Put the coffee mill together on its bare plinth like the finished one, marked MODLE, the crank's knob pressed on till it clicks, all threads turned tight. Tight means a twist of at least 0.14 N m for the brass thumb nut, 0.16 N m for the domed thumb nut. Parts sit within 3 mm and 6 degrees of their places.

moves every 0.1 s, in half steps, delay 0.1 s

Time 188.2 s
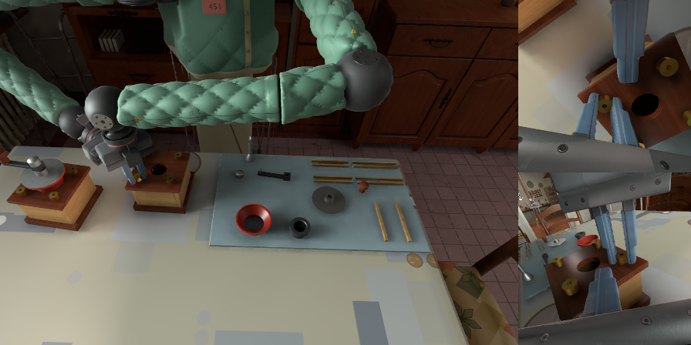C549 R426654386582519446446500416000e286586473 L429656376500600500584500554018e554585386

L502496502500608500500
L502496502498606500500e492492500
Re501494488 L502496502498610500500
R498518502 L502496502500610500500e488486497
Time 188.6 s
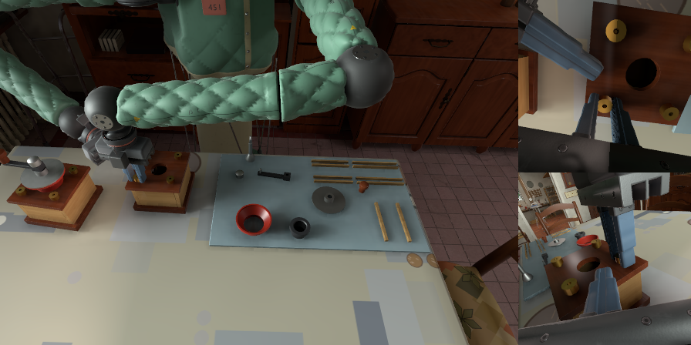C549 R426654386582519446446500416000e286585473 L429656376500600500597500475018e554583385

Re500506494 L502496502500610500500
R498520504 L502496502500610500500
R498518502 L502496502500610500500
L502496502500608500500
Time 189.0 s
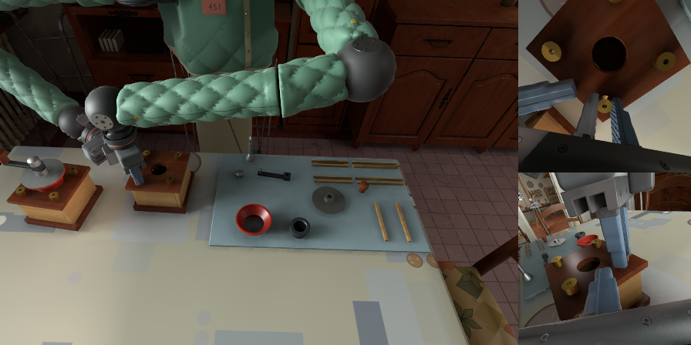C549 R426654386582519446446499416000e286586473 L429656376500600500546500411018e553580385

L502496502498608500500e492496500
Re501498490 L502496502498610500500
L502496502500610500500e488490497
Re500512502 L502496502500610500500
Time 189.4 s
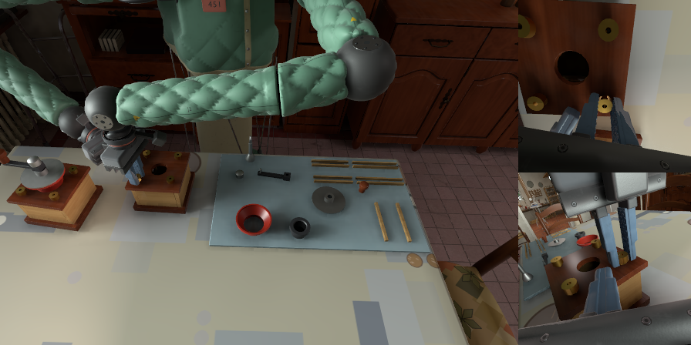C549 R426654386582519446446499416000e286584472 L429656376500600500466500406018e553579385

L502496502498610500500
L502496502498610500500
L502496502500610500500
L502496502500610500500e494502500
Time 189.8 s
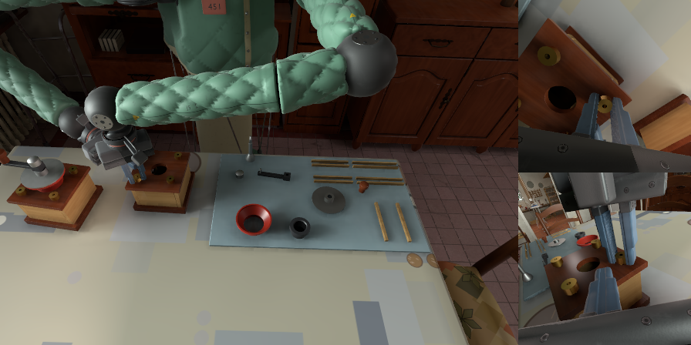C549 R426654386582519446446500416000e286586473 L429656376500600500408500461018e553577385

Re501496488 L502496502500608500500
L502496502500610500500e492494498
Re500506496 L502496502500608500500
L502496502500610500500
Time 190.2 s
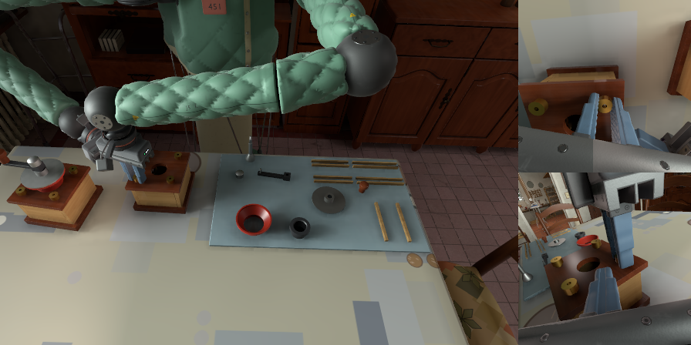C549 R426654386582519446446499416000e286586474 L429656376500600500409500541018e552576385

L502496502500612500500
L502496502500600500500e494500500
L502496502500564500500
R498520504
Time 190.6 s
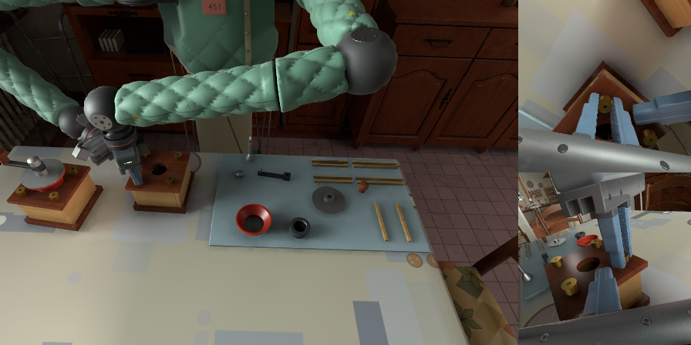C549 R426654386582519446446500416000e286586473 L429656376500600500467500595018e552575385

hold
hold
R498518502 L502496502500454500510
L502496502500408500500e498510500
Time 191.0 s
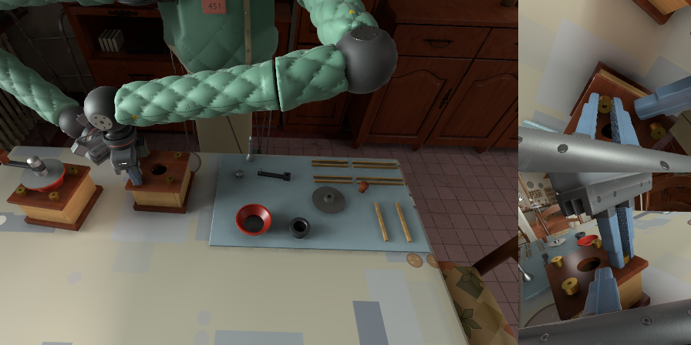C549 R426654386582519446446499416000e286585473 L429656376500600500477500597018e552575385

Re502504492 L502498502498392500500
L500498502498390500500e496508500
Re502504492 L500498502500390500500e494508502
L500498500500390500500
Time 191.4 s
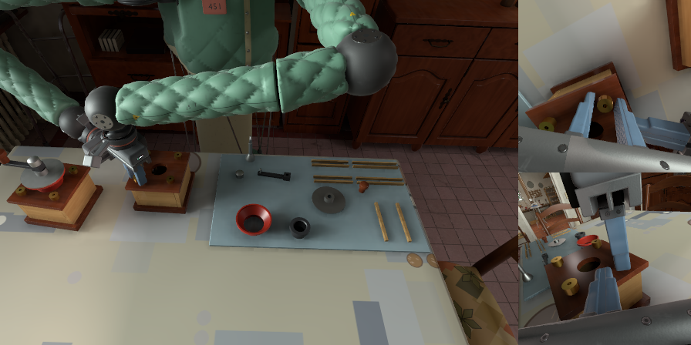C549 R426654386582519446446500416000e286585473 L429656376500600500417500555028e552576385

L502500502500392500500e496510500
Re501498490 L502496502500390500500
L502496502500390500500e496508500
Re502504492 L500498502500392500500
